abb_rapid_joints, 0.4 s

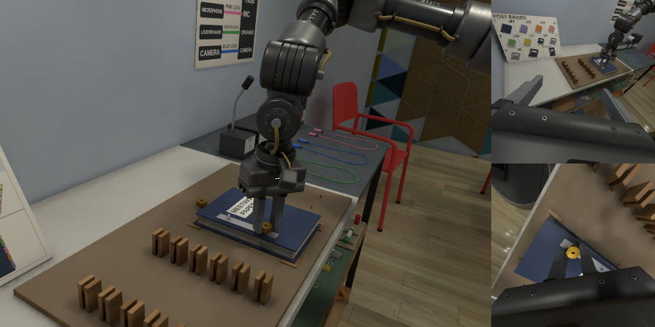R joints 104 16 -125 107 -57 4 -126, 486 -149 61, 0 0 -100, 83 56 0, 24. L joints -34 61 71 140 -60 27 -97, 357 378 307, 62 -70 -37, -77 -64 -6, 110. Torso joints 732. Base. Camera 448 435 419, 14 -91 -38, -98 -19 9
T_ROB_R: MoveAbsJ [104.2,16.2,-124.8,107.3,-57.1,4.5,-125.9], vmax, fine, tool0;
T_ROB_R: g_MoveTo 23.9;
T_ROB_L: MoveAbsJ [-33.5,61.0,70.8,139.8,-60.3,26.6,-96.7], vmax, fine, tool0;
T_ROB_L: g_MoveTo 110.0;
Set_torso [731.8];
Set_base [0.0,0.0,0.0];

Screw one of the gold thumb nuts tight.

T_ROB_R: MoveAbsJ [100.8,18.4,-119.3,107.0,-62.4,2.3,-76.5], vmax, fine, tool0;
T_ROB_R: g_MoveTo 0.0;
T_ROB_L: MoveAbsJ [-33.6,60.8,70.6,139.9,-60.3,26.4,-96.9], vmax, fine, tool0;
Set_torso [733.7];
